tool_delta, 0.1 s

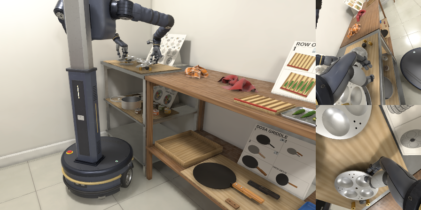R -50 273 1888, -45 59 -67, 52 79 34, 0, tips 15 41 123, 24 52 126, 3 53 123, -10 41 57, -21 40 52. L -285 222 1829, 1 100 0, -87 1 49, 22, tips 15 -28 124, 24 -65 126, 6 -65 126, -9 -40 66, -21 -39 60. Base. Camera 1168, 1 33 95, 100 -2 0

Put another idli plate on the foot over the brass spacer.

R497482486500500500501t505535480i494479489m502488493r500501499l500501499 L523540505500501500501t500500500i499500500m500500500l500500500 B500500500
